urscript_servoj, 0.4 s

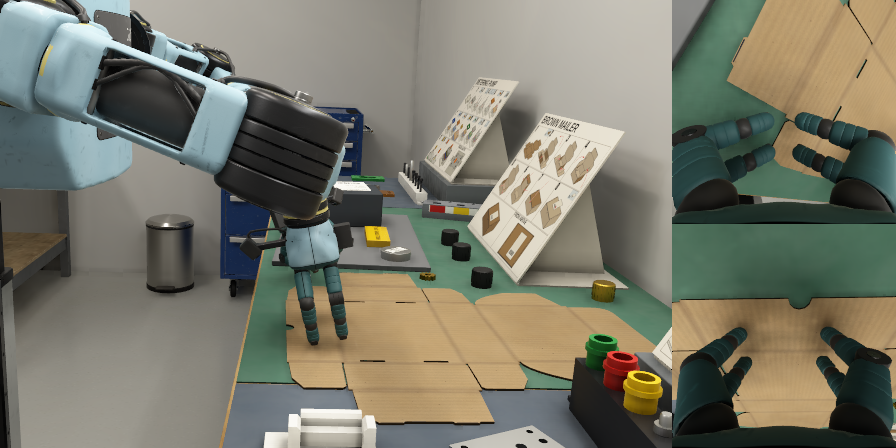R joints 73 25 -96 114 58 -85 3, 388 -22 22, 21 0 -98, 1 100 0, 76, tips 19 -46 131, 19 46 131, -19 46 131, -19 -46 131. L joints 74 72 -104 134 -132 53 16, 396 184 20, 35 -24 -91, 45 -80 39, 17, tips 19 17 109, 19 -16 109, -19 -16 109, -19 16 109. Torso joints 733. Base. Camera 315 -925 357, 9 97 -22, 100 -8 4
servoj([1.2703, 0.4289, -1.6817, 1.9865, 1.0107, -1.4785, 0.0492]) # right
rq_move(82) # right
set_thumb([0.019, -0.046, 0.131]) # right
set_index([0.019, 0.046, 0.131]) # right
set_middle([-0.019, 0.046, 0.131]) # right
set_ring([-0.019, -0.046, 0.131]) # right
servoj([1.2921, 1.2522, -1.8175, 2.3321, -2.2970, 0.9170, 0.2770]) # left
rq_move(216) # left
set_thumb([0.019, 0.017, 0.109]) # left
set_index([0.019, -0.016, 0.109]) # left
set_middle([-0.019, -0.016, 0.109]) # left
set_ring([-0.019, 0.016, 0.109]) # left
set_torso([0.733])
set_base([0.000, 0.000, 0.0000])

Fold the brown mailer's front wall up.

servoj([1.2602, 0.4283, -1.6904, 1.9745, 0.9984, -1.4647, 0.0440]) # right
rq_move(81) # right
set_index([0.019, 0.047, 0.132]) # right
servoj([1.2894, 1.2461, -1.8171, 2.3259, -2.2981, 0.9156, 0.2786]) # left
set_thumb([0.019, 0.017, 0.110]) # left
set_index([0.019, -0.017, 0.109]) # left
set_middle([-0.019, -0.017, 0.109]) # left
set_ring([-0.019, 0.017, 0.109]) # left
set_base([0.000, 0.000, 0.0001])
